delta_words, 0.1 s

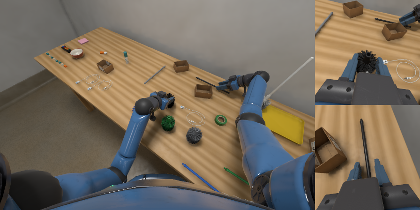R 419 627 595, -55 72 42, 61 0 79, 36. L 57 553 441, 50 55 67, 80 0 -60, 46. Base. Head 0 55. Camera 1491, 0 82 57, 100 0 0

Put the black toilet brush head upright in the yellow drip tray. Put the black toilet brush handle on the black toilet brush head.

R left 2 down 5 tipaway 0 L right 4 down 2 away 6 tipaway 0 E499500
